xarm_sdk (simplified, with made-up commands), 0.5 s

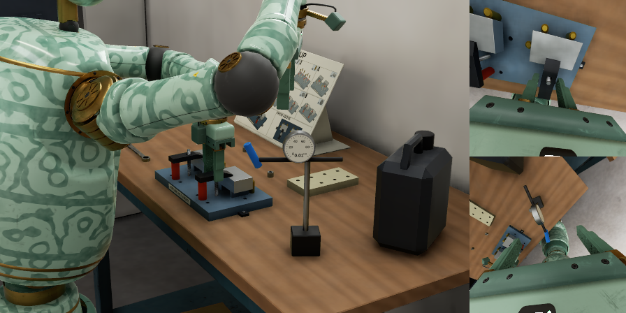R 397 -334 333, -1 0 -100, -61 -79 0, 110. L 403 -39 77, 0 0 -100, 0 -100 0, 34. Base. Camera -329 -1454 716, 45 82 -35, 87 -49 -1
right.set_servo_cartesian([396.5, -333.8, 332.7, 180.0, 0.5, -37.4])
right.set_gripper_position(850)
left.set_servo_cartesian([403.1, -39.3, 76.9, 179.8, 0.1, 0.1])
left.set_gripper_position(266)
base.move(0.0, 0.0, 0.0)

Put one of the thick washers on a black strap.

right.set_servo_cartesian([396.5, -333.8, 332.8, 180.0, 0.5, -37.4])
left.set_servo_cartesian([403.4, -39.2, 92.1, 179.9, 0.1, 0.1])
left.set_gripper_position(269)
base.move(0.0, -0.1, 0.0)
